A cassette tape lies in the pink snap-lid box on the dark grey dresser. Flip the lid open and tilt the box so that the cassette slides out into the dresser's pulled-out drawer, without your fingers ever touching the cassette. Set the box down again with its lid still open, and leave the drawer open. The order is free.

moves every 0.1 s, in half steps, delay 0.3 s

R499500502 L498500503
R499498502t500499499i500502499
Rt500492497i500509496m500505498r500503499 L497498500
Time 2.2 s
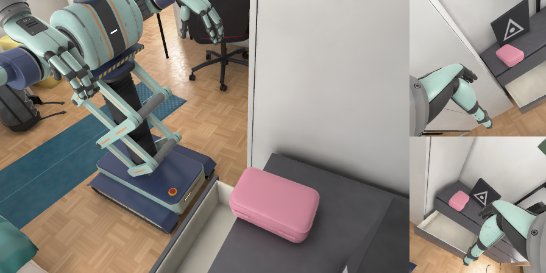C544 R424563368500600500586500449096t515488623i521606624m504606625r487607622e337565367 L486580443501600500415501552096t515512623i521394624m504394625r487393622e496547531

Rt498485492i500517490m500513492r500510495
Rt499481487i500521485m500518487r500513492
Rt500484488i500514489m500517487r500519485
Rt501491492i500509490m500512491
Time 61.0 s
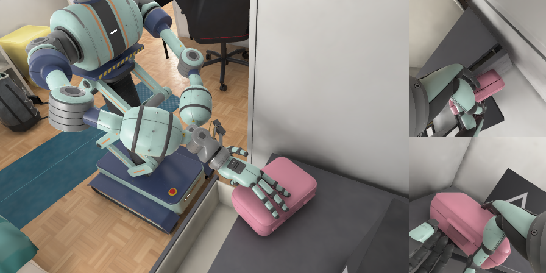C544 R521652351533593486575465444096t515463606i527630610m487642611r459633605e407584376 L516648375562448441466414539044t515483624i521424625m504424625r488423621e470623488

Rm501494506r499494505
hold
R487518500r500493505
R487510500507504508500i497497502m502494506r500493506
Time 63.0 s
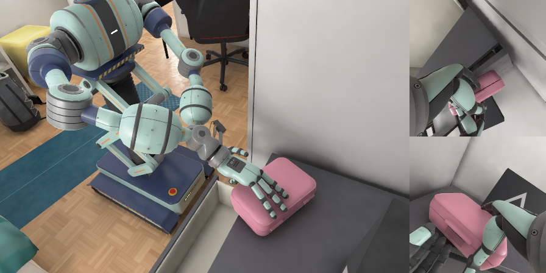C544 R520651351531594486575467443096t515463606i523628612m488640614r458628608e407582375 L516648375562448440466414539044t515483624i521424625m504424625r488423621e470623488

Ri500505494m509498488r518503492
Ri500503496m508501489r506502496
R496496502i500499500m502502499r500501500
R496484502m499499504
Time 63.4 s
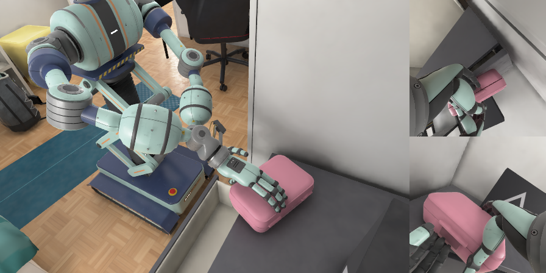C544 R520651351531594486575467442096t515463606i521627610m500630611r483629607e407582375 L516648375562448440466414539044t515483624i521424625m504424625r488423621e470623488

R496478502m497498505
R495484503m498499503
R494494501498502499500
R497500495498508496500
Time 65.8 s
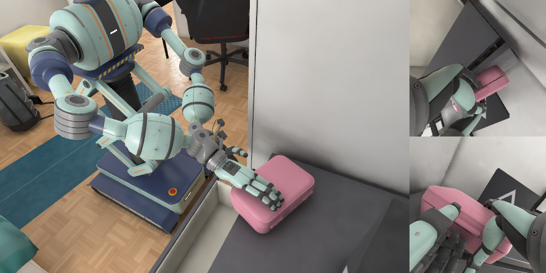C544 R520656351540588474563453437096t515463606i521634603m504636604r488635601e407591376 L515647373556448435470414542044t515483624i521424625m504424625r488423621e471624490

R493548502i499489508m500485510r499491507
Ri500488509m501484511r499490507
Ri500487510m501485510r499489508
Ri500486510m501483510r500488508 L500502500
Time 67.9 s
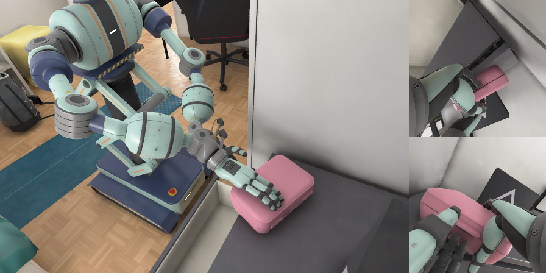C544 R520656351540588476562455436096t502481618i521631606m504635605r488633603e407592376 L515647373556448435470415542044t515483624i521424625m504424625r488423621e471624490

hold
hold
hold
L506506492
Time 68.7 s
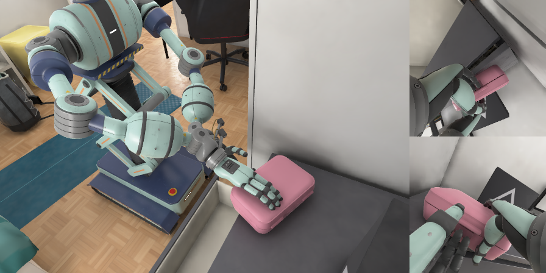C544 R519656352539589476562455435096t498494620i521634604m504639604r487636601e407592376 L515647373556448435469415542044t515483624i521424625m504424625r488423621e471624489

R494566498509494517500 L505492497
L502488497
R492568497509496517500 L502486497
R493568499513498516500 L502484497
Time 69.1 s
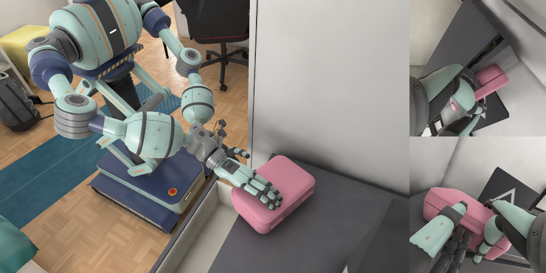C544 R519656352540589476561455435096t498494620i521634604m504639604r488636601e407592376 L516646371556448435469415542044t515483624i521424625m504424625r488423621e469623487

Re530522524 L501484498m500505499
L502486497m500508499
Li500505500m500511499
R489568501 Lm500513498
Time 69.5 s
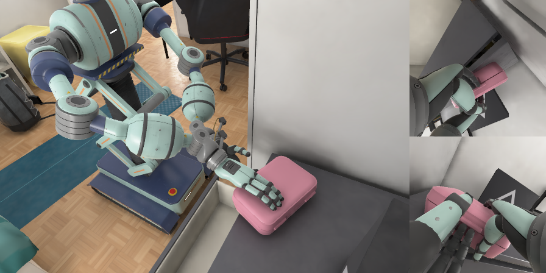C544 R520657352540588474562454437096t499498622i521634604m504639604r487635601e407592376 L517644371556449435470414541049t515483624i521421626m504417626r488423621e471622488

Li500507499m500515498
Li500508499m500516497
Li500509499m500518497
Li500510499m500519497
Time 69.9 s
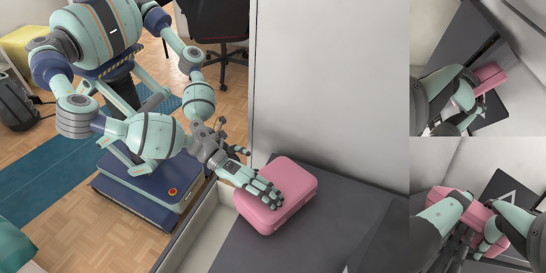C544 R520657352540588474562454437096t499499622i521634604m504639604r487635601e408592376 L517644371556450434470414541050t515483624i521419626m504416626r488423621e471622488

Li500510499m500521496
Li500511499m500522496
Li499511499m500523496
R488570503512498514500 Li499512499m500524495
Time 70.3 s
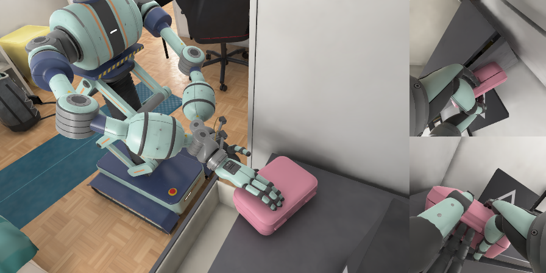C544 R520657352540588474562454437096t499499622i521634604m504639605r487635601e408592376 L517644371556450434470414541049t515483624i521420626m504416626r488423621e471622488

L501486498m500524494
R489572501511496512500 L501482498i500512498m500525493
L501478498m500526493
R489574501511498512500 L501474498i500513498m500528492
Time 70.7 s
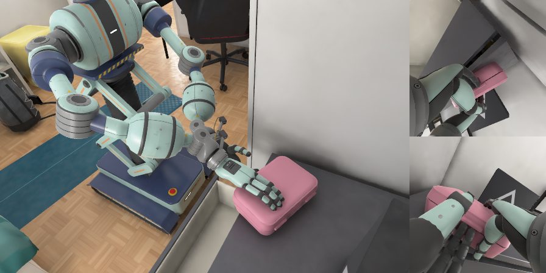C544 R520657352539588474562454437096t498500622i521634604m504639605r487635601e408591376 L517644371556450434470414540048t515483624i521422626m504418626r488423621e471622488

R490576503 L503472500i500514498m501529492
R490578503511496512500 L504472498i500504500m501533491
R488576503511496512500 L504472495i500493501m501537489
L504470495i500491501m501540488
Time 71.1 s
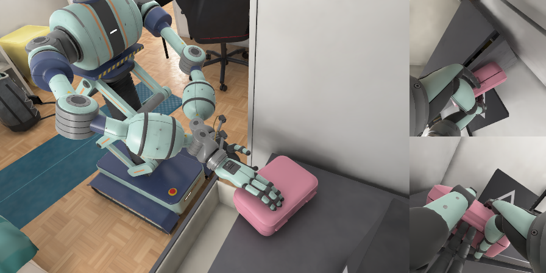C544 R520656352540588474562453437096t498501622i521634604m504638605r487635602e408592376 L516642371556450434470413540046t515483624i521431624m503413627r488423621e472621488

Lm501541487
Li500497500m501543486
L507480495
hold
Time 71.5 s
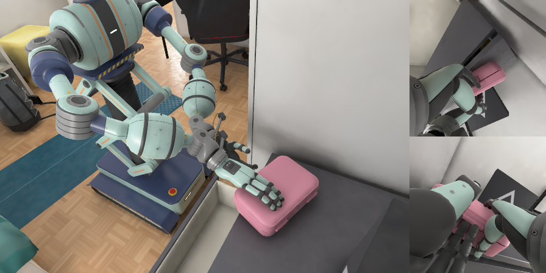C544 R520656351540588473562453437096t499503623i521634603m504638605r486635602e408592376 L516640371556451433471413539051t515483624i521426625m504408627r488423621e474620489

hold
hold
hold
hold
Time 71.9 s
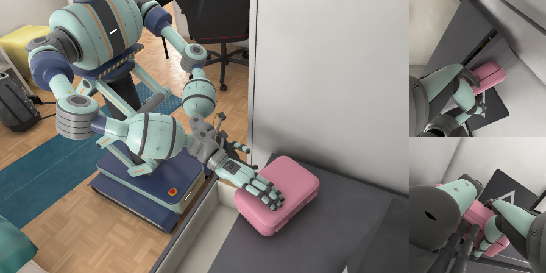C544 R520656351540588473562453437096t499503623i521634603m504638605r486635602e408592376 L516640371556452433471413539052t515483624i521424625m506407626r488423621e474620489

hold
Lm498544487
hold
hold
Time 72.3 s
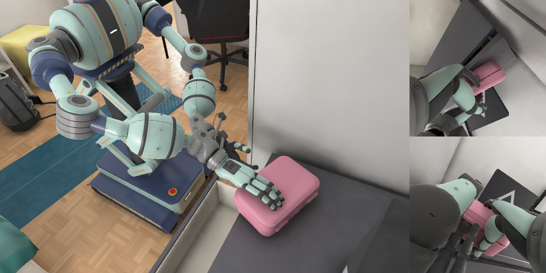C544 R520656351540588473561453437096t500503623i521634603m504638605r486635602e408592376 L516640371556451433471413539052t515483624i521424625m506407626r488423621e474620489

R489578504
hold
hold
hold
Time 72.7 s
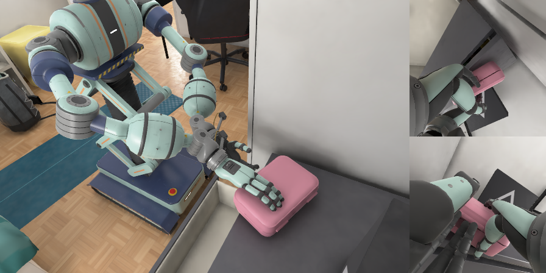C544 R520656351540588473561453437096t498504623i521634603m504638605r486635602e408592376 L517640371557451433471413539052t515483624i521424625m500408625r488423621e474620489

hold
hold
hold
hold
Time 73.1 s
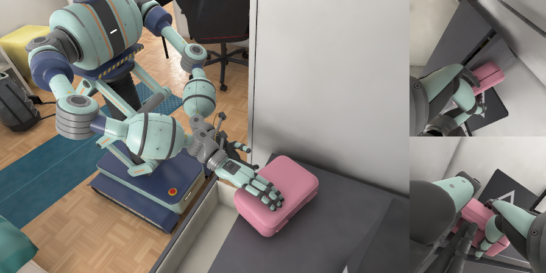C544 R520656351540588473561452437096t497504622i521634603m504638605r486635602e408592376 L517640371556451433470413539052t515483624i521424625m500408625r488423621e474620489

hold
hold
hold
Lm504543487
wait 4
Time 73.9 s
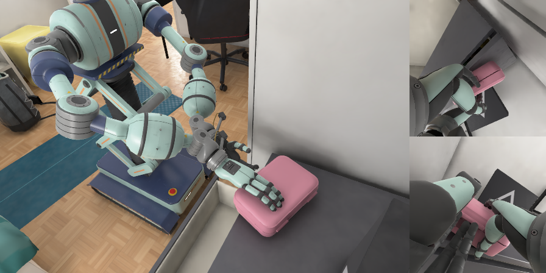C544 R520656351540588473561452437096t497504622i521634603m504638605r486635602e408592376 L517640371556451433470413539052t515483624i521424625m501408625r488423621e474620489

Lm504543487
hold
Lm502543488
hold
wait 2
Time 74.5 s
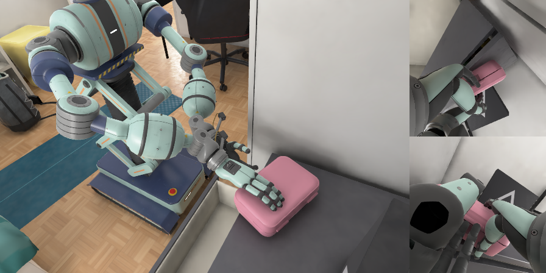C544 R520656351540588473562452437096t498504623i521634603m504638605r486635602e408592376 L516640371556451433471413539052t515483624i521424625m506407625r488423621e473620489

hold
hold
hold
hold
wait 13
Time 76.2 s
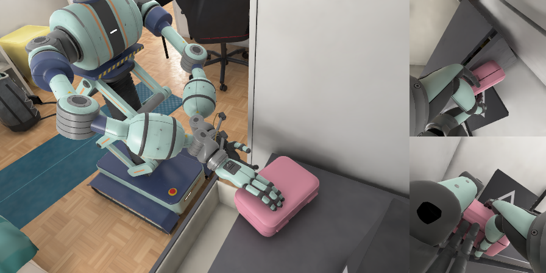C544 R520656351540588473562452437096t498504623i521634603m504638605r486635602e408592376 L516640371556451433471413539052t515483624i521424625m504407625r488423621e474620489

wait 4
R488578503510496510500 L506482499489504494500
L506482499488510493500
R489580504509496507500 L507480501486512492500m500544488
R489580504509496507500 L507478501486512492500
R489580504508496509500 L504478501486510492500m501544489
R490580503508496509500 L503474500485510493500
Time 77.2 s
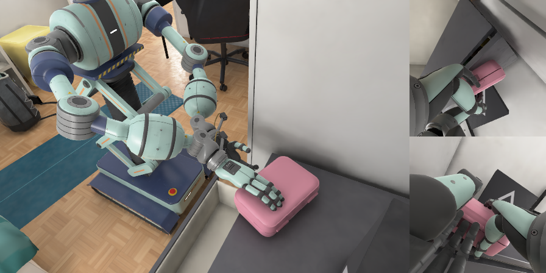C544 R520657351541587472561451438096t498504623i521634603m504638605r486635602e408593376 L517640371553449432471414542053t515483624i521424625m504406625r488423621e475620490

L504474498485508493500
L504474498487506494500
R488576503511496509500
hold
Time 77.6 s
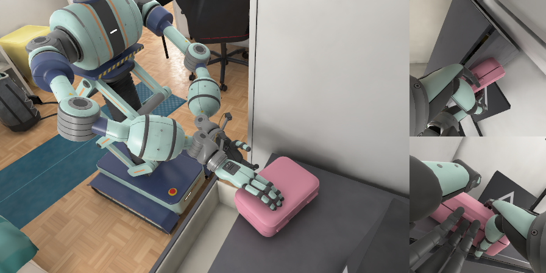C544 R520657351542586471561449439096t498505623i521634603m504638605r486635602e408594377 L517640372546445431472417547055t515483624i521424625m505400624r488423621e477621493

hold
hold
hold
L502476497
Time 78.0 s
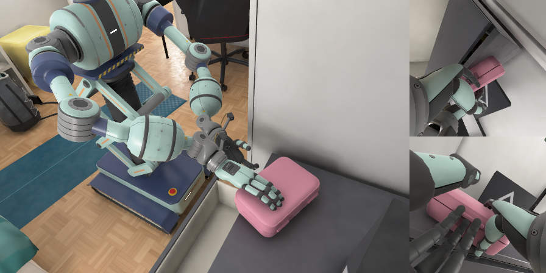C544 R520657351543586471560449439096t498505623i521634603m504638605r486635601e407594376 L517640373544443430472418550056t515483624i521424625m505398623r488423621e477622494

hold
hold
Lm499551490
hold
hold
R490576503
hold
hold
Lm500551491
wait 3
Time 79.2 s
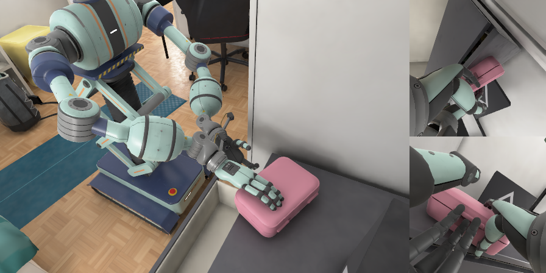C544 R520657351543585471560449439096t497506623i521634603m504638605r486635601e407594376 L517639373544443430472418549057t515483624i521424625m504398623r488423621e477622494

hold
hold
hold
hold
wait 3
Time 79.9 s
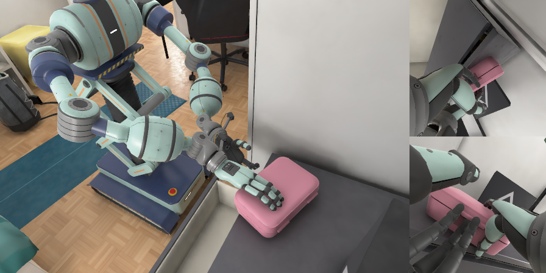C544 R520657351543585470560449439096t496506623i521634603m504638605r486635601e407594376 L517639373544443430471418549057t515483624i521424625m501398623r488423621e477622494

Lm504551491
hold
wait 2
L504486498
L503494500
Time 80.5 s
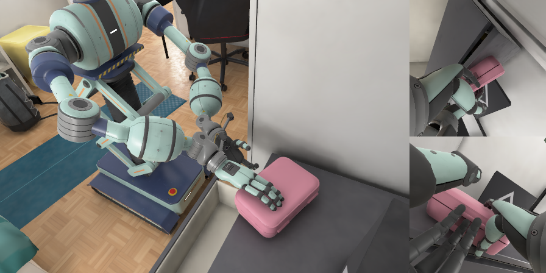C544 R520657351543585470560449439096t497506623i521634603m504638605r487635601e407594376 L517639372544443430472418549057t515483624i521424625m505398623r488423621e477622494

L499504504
L494512511
L485518519500500500500
R490574503 L480542528510500503500m499493504
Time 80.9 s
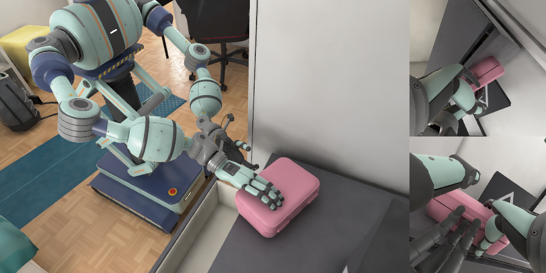C544 R520658351543585470560448439096t497506623i521634604m504638605r487635601e407595377 L517640372543442431472418550056t515483624i521424625m505400623r488423621e477622494

L483536522513500506500m499482508
L487526513513498506500m499481507
L493516505509498502500m500488504
L498510499504500501500
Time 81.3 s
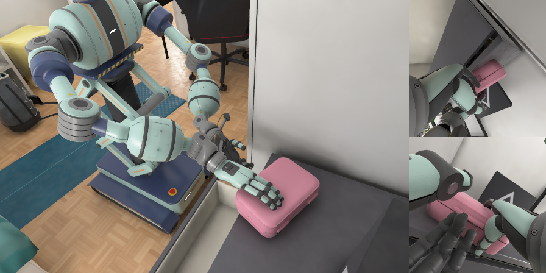C544 R520658351543585470561448440096t497507623i521634604m504638605r487635601e408595377 L513643377544444430472417549036t515483624i521424625m504440619r488423621e478624497

hold
hold
L505506497
hold
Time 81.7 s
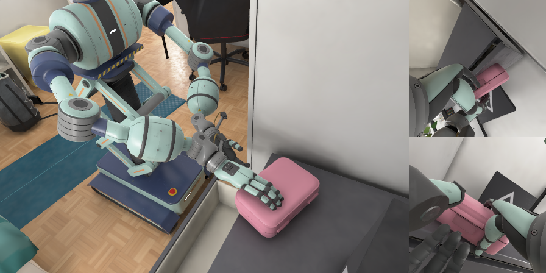C544 R520658351543585470561448440096t498507623i521634604m504638605r487635601e408595377 L512646378545448427473414544043t515482624i521424625m504424625r488423621e480624500

Rt501512501i500491506m500489506r500492506
Rt500501500i500500501m500500501r500500501
Rt500499500i500499501m500499501r500499501
Rt500497499r500495504
Ri500493507m500494505r500494507
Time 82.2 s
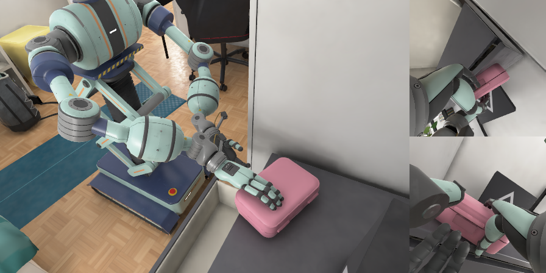C544 R520658351543585471561449439096t498508623i521637601m505641602r487638599e407595377 L512646378545448427473414544044t515482624i521424625m504424625r488423621e480624500

Rt501495498i500492507r499493507
Rt505480494i499491509m499491507r499491509
Rt506480495i499488511m499489509r499489510
Rt504487497i499487512m499487510r499487511
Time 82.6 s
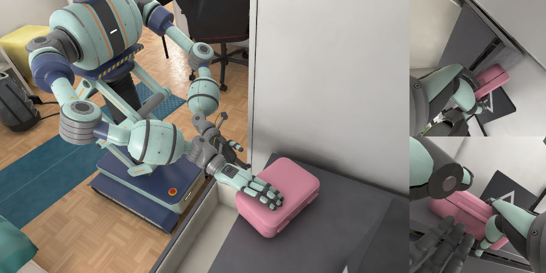C544 R520661352544584470560447440096t498505622i522643595m505648597r487644593e407597377 L512646378545448427473414544044t515482624i521424625m504424625r488423621e480624500

R492544501i499485513m499485511r499486512
R492538501i499483514m499483512r500484513
R492538501i499481515m499482512r500483513
Ri499479515m499480512r500482514
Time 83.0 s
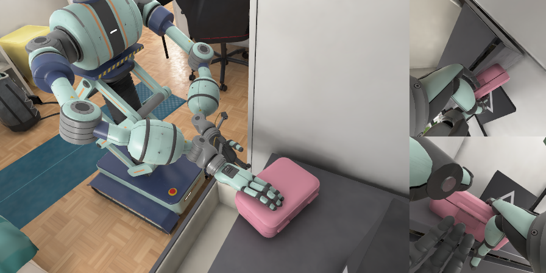C544 R520660351545584470560447440096t503486617i521642596m505646597r487643594e407597377 L512646378545448427473414544044t515482624i521424625m504424625r488423621e480624500

Ri499479514m499479512r499483512
Ri499479513m499479512r499482512
Rm499478512r500482511
Ri499480512m499478512r500482511
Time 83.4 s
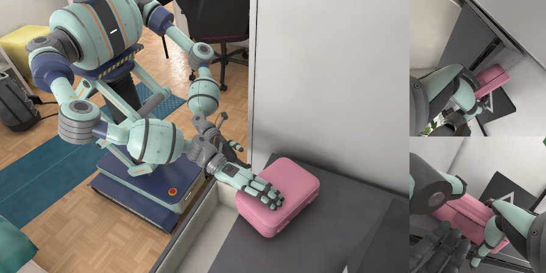C544 R520659351545584470560447440096t503485617i521636602m504640602r487638599e407596376 L512646378545448427473414544044t515482624i521424625m504424625r488423621e480624500

Rr500483511
Ri499481512m499478511r500483511
R500504497500500500500
hold
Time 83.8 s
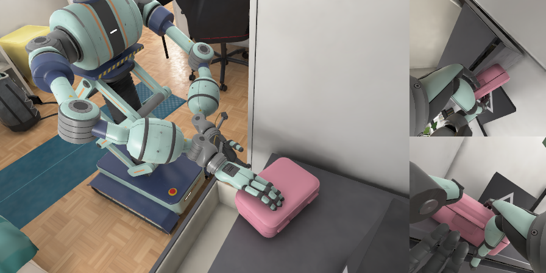C544 R521658351545584470560446441096t503485617i521633604m504637605r487634601e407596376 L512646378545448427473414544044t515482624i521424625m504424625r488423621e480624500

R497516500
Rt501501500i500493503m500491503r500496502
Rt500502500i500495502m500494503r500498501
Rt500501500i500498501m500496502r500500501
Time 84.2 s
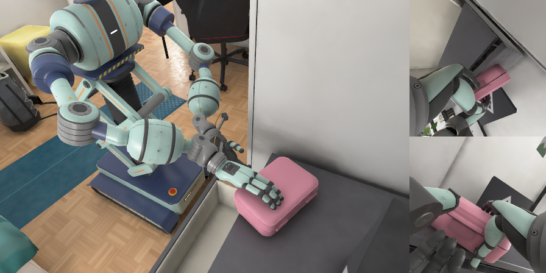C544 R522655350548581467558442443096t503484617i521622612m504625612r487623609e406596376 L512647377545449427473414544044t515482624i521424625m504424625r488423621e480624500

Ri500500501m500497502r500501500
Ri500502500
Ri500502499m500497502r500501499
Ri500502498m500498501r501500500
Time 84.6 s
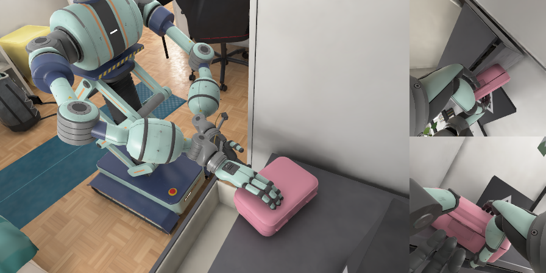C544 R521655350547582467558443442096t504487618i521624611m504627611r487625608e406596376 L512646378545449427473414544044t515482624i521424625m504424625r488423621e480624500

Ri500502498m500499501r501501500
Ri500503498m500500501r500502499
Ri500502498m500500501r500502499
Ri500502499m499499501r500502499
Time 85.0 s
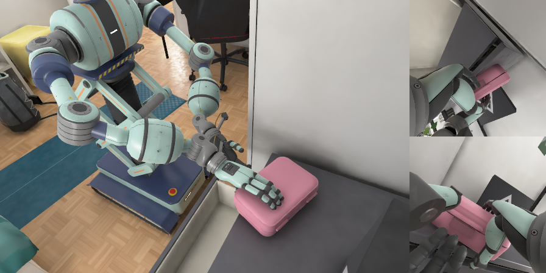C544 R521656350547582468559444442096t504486617i521628608m504630609r487628606e406596376 L512646378545449427473414544044t515482624i521424625m504424625r488423621e480624500

Ri499501499m499498501r500501499
Ri499501499m499498501r500501499
hold
R497516500
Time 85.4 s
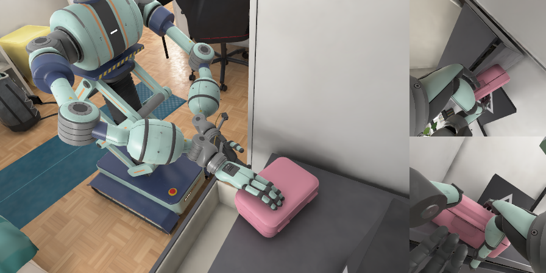C544 R521657350546583468559444441096t504485617i521632606m504634607r487633604e406596376 L512647377545449427473414544044t515482624i521424625m504424625r488423621e480624500

R497528500
R492530507m500496502
R485526516i500498502
R480522522m500492505r500496503e509506507
R477520525i500495504r500494504
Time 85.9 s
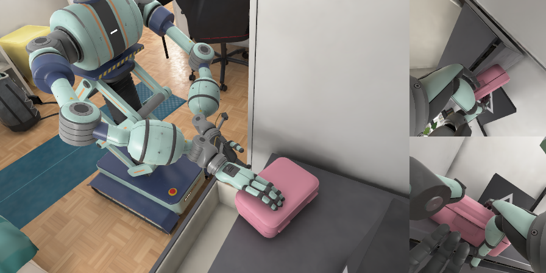C544 R521658350547582468559444442096t504486617i521634603m504637605r487635601e407597377 L512646378545449427473414544044t515482624i521424625m504424625r488423621e480624500

R481508521i500493505m500489507r500493505
R488494511i500493506m500489507r500493505
R496480505i500493505m500489507r500493505
R498470503506500505500i500495504
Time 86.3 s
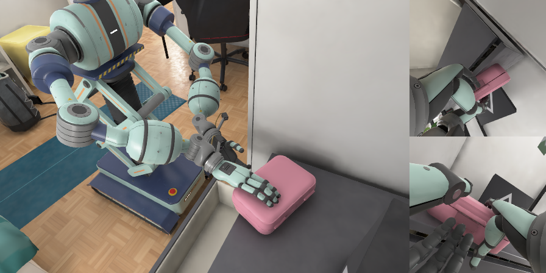C544 R519659353547582468559444442096t504486617i521636602m504640603r487637600e405597375 L512646377545449427473414544044t515482624i521424625m504424625r488423621e480624500

R498464499510496510500i500499501m500494504r500499501
R499464494517490521500t500498499i500503498m500500501r500503499e518456507
R501468493518490522500t505488495i500502498m500503497r500502499e528450512
R502476497515492517500t508484493i500501500m500503497e529466515
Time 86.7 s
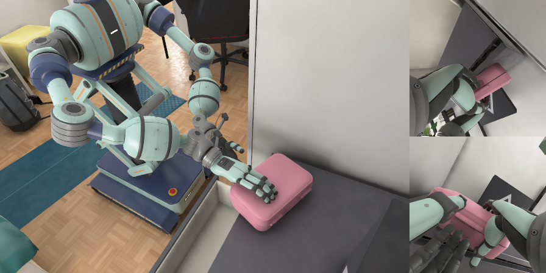C544 R518655355545584470560446441096t504486617i521629607m504630609r487630605e403594374 L513647377545449427473414544044t515482624i521424625m504424625r488423621e480624500

R500486500510494510500t508484492i500499500r500499500
R497494500503498505500t506489494i500499501
hold
R496500502m500499500
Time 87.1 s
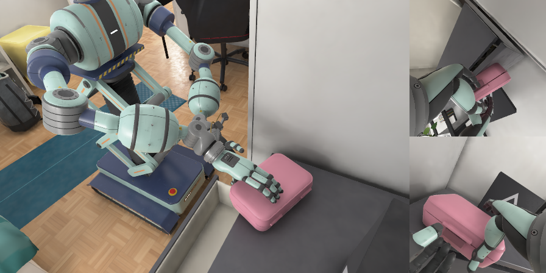C544 R518649354535592482570462440096t508476613i521631606m504631608r487632604e404583374 L513647377545449427473414544044t515482624i521424625m504424625r488423621e480624500

Rt501498498
R496508499 L499496502
R497522498500498500500 L501498496500498500500
R497530498 L502498491500496500500
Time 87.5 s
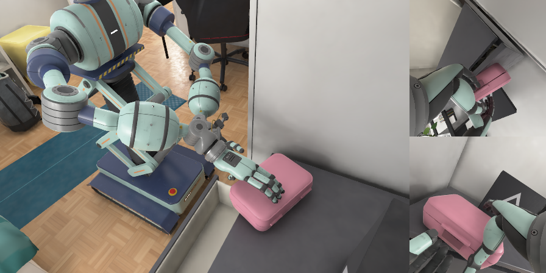C544 R519649354533593484571464440096t514465607i521630607m504630608r487631604e405582374 L513647377545449427473414544044t515482624i521424625m504424625r488423621e480624500

R497528500500498500500 L500498490500496500500
R495528503 L499498494498496499500
R493534505
R493542505i500498501m500497503
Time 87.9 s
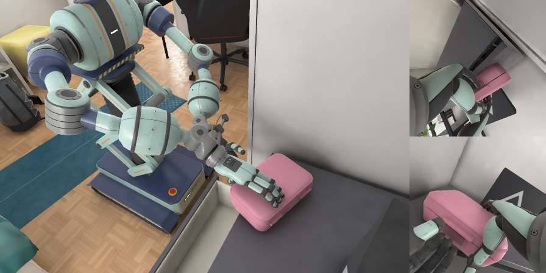C544 R519653353534593484572464441096t515464606i521630607m504631607r487631604e405585374 L513647376546449428472414543044t515482624i521424625m504424625r488423621e479624498

R492550504i500496502m500495504r501497502
R492556504i501495504m500493506r501495504
R491564505i501493505e533528523
R491566505i500491506
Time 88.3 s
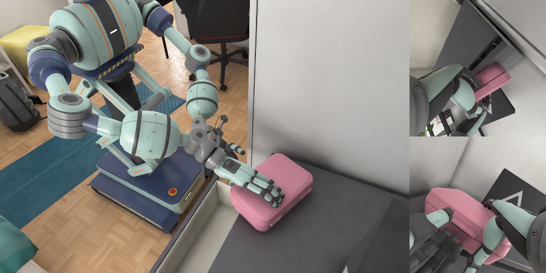C544 R519655353537591482570460441096t515464606i521634604m504636604r487635601e405589374 L513647375547448429471415544044t515482624i521424625m504424625r488423621e477625496

R491568505i500490508m499489508r500492506
R489568504i500487509m499487509
Ri500486511m499484511r499487511
Ri499484512m498482512r499485512
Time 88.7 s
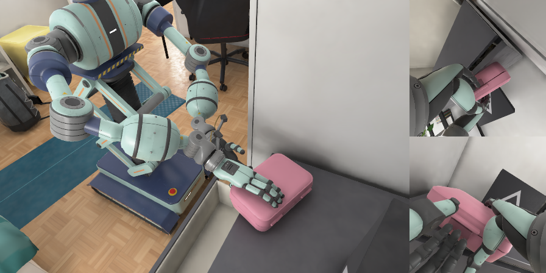C544 R519657353540589480568456441096t515464606i522637601m505640601r488638598e405592375 L513646376547448429471415544044t515482624i521424625m504424625r488423621e477624496

Ri499482513m498480513r499483513
Ri498480514m497478514r498481514
Ri498478514m497476514r498479514
Ri498477514m497475514r498478514
Ri498476514m497474514 L502504497
